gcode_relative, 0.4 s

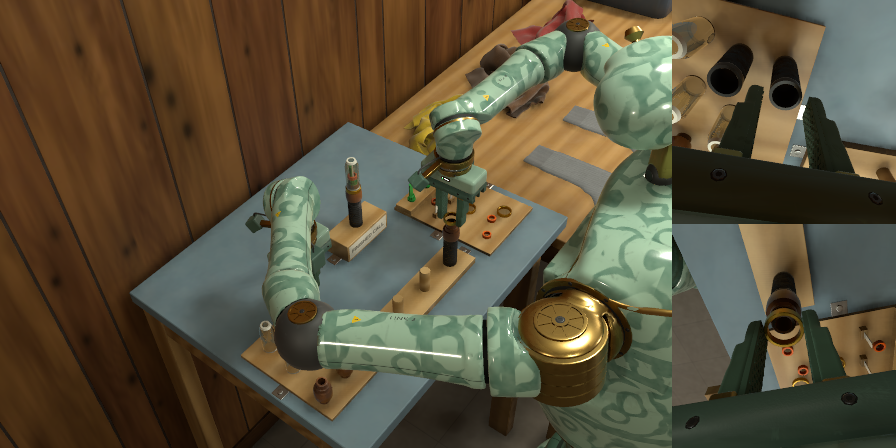R 419 -89 133, 0 0 -100, 100 0 0, 30. L 550 183 94, 0 0 -100, -2 -100 0, 34. Base. Camera -116 784 1097, 50 -52 -69, -77 -63 -8

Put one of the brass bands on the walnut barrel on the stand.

T1 G91 G1 X0.4 Y-0.2 Z-9.6 A0.0 B0.0 C0.0 S0.4
